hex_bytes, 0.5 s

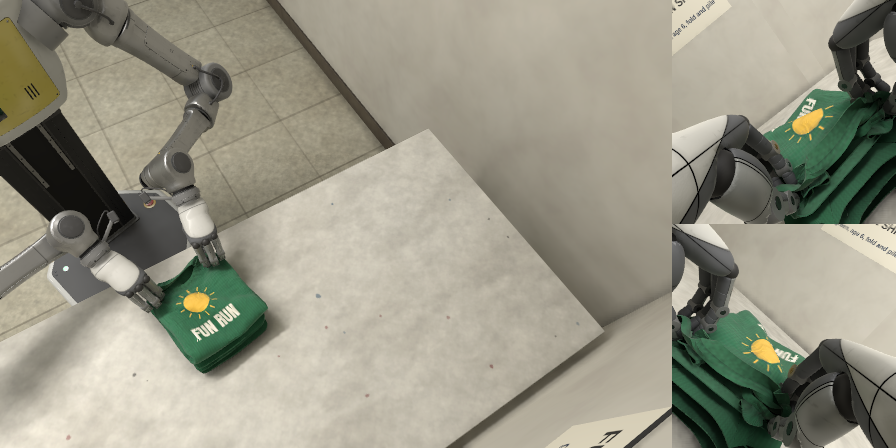R -388 1081 368, 27 94 -21, 76 -34 -56, 7, tips 17 41 134, 25 63 136, 7 64 136, -11 61 132. L -274 1082 468, 17 94 -29, -46 34 82, 5, tips 17 -42 133, 25 -63 135, 6 -63 136, -11 -61 131. Base. Camera 1165, 3 89 46, 100 -3 0

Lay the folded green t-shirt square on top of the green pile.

80C7C77E28D3803801CB77F679E7FC7FA8817F88068807FD7FF8617FF80E83F7E472E8167F8BC07DE8AC80B7FF7798027FA7927FD7FF79F7FF800800800
